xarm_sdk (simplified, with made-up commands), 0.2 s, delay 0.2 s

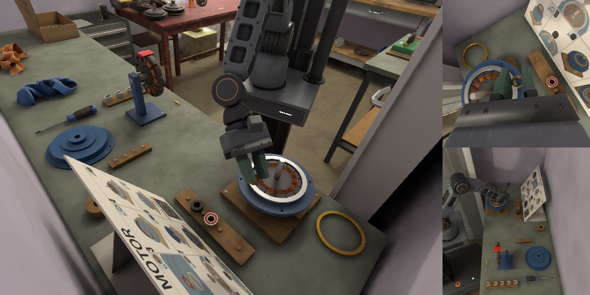R 596 147 152, 49 61 -63, 78 -63 0, 22. Base. Camera 943 213 547, -67 -29 -68, -44 89 5
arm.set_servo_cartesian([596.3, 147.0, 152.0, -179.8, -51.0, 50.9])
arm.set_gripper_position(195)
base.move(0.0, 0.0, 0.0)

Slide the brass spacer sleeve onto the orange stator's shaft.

arm.set_servo_cartesian([516.4, 163.9, 190.6, -179.8, -51.0, 50.9])
arm.set_gripper_position(0)
